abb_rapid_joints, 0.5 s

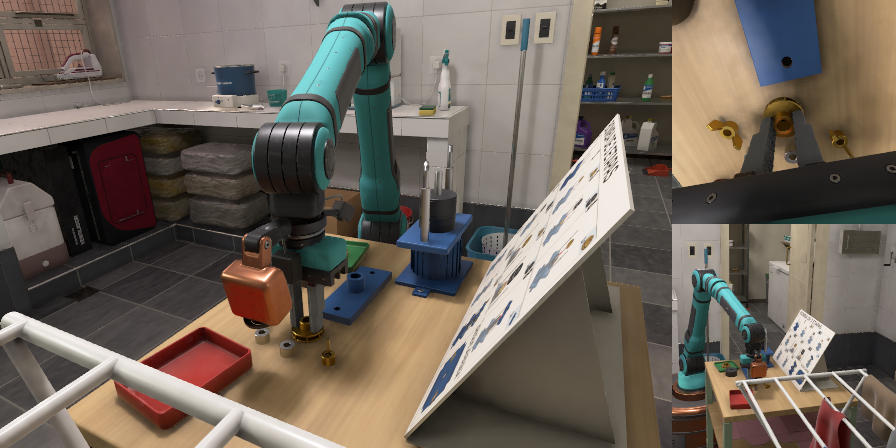R joints 3 17 92 0 70 15, 817 -42 824, 0 0 -100, 32 95 0, 20. Camera 1333 107 1170, -91 -18 -36, -18 98 -5
MoveAbsJ [3.2,17.4,92.2,-0.1,70.0,15.3], vmax, fine, tool0;
g_MoveTo 20.3;

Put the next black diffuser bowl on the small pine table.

MoveAbsJ [3.1,17.3,91.7,-0.1,70.7,15.3], vmax, fine, tool0;
g_MoveTo 37.3;
